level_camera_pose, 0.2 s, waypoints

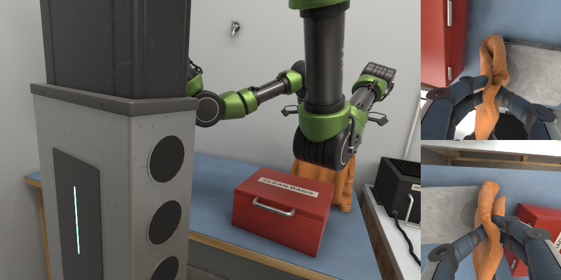R 454 209 783, -15 98 -12, -26 -16 -95, 2, tips 0 -9 146, 12 9 147, -12 11 147. L 347 210 831, 10 97 -23, 40 18 90, 3, tips 0 9 145, 12 -11 146, -12 -10 147. Base. Camera 397, 2 25 97, 100 -7 0
R614552446485598488474484405002t500500500i500500500m500500500 L587552458510597477540518590003t500500500i500500500m500500500 B500500500

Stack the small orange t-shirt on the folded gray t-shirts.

R616558451485598487474484405001t500527485i500478489m500480491 L589558463510597477540517590000t500474485i500519491m500520490
